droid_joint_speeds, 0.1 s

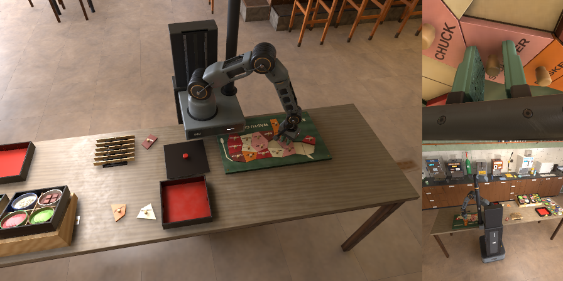R joints -67 50 104 0 27 119, 234 411 22, 0 1 -100, -79 -62 0, 22. Torso joints 564. Base. Camera 1076 -150 1148, -63 12 -77, 19 98 0

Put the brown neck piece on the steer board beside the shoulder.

[0.01, -0.26, 0.09, 0.00, 0.17, -0.01, 0.66, 0.000, 0.000, 0.000, 0.00]
